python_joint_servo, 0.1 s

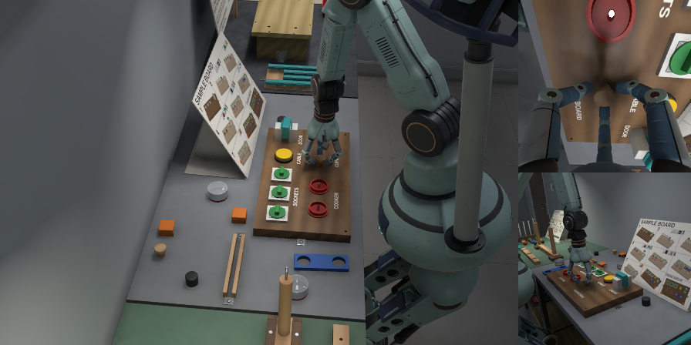R joints 38 26 137 31 11 -44, 230 -207 810, 1 0 -100, 91 -42 1, 39, tips 0 -28 146, 24 14 146, -24 14 147. Torso joints 258. Base. Camera 251 1262 1982, 8 -76 -64, -99 -11 0
arm.servo_j([0.670, 0.453, 2.399, 0.548, 0.191, -0.767])
arm.gripper.move(0.039)
arm.move_thumb(0.000, -0.028, 0.146)
arm.move_index(0.024, 0.014, 0.146)
arm.move_middle(-0.024, 0.014, 0.147)
torso.move(0.258)
base.move(0.000, 0.000, 0.000)

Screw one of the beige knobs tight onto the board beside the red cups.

arm.servo_j([0.668, 0.454, 2.397, 0.527, 0.191, -1.262])
arm.gripper.move(0.040)
arm.move_index(0.024, 0.013, 0.146)
